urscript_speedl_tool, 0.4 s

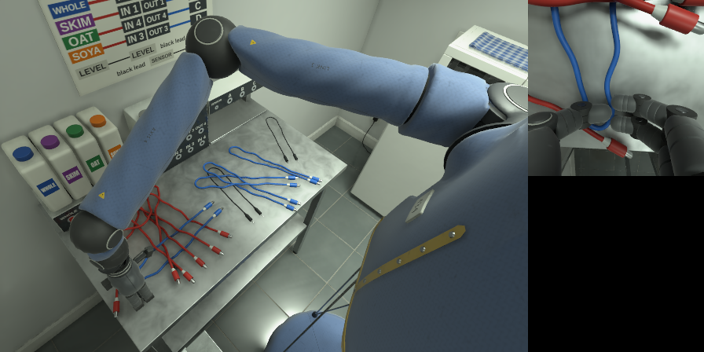R -273 897 285, -1 100 0, 72 1 -69, 0, tips 0 -17 158, 15 3 159, -15 4 159. Base. Camera 898, 8 77 63, 100 -10 0

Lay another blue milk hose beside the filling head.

speedl(in_tool([0.013, 0.001, -0.049, 0.00, 0.00, 0.00]), a=5)
rq_move(255)
set_thumb([0.000, 0.000, 0.000])
set_index([0.000, 0.000, 0.000])
set_middle([0.000, 0.000, 0.000])
set_base([0.000, 0.000, 0.000])
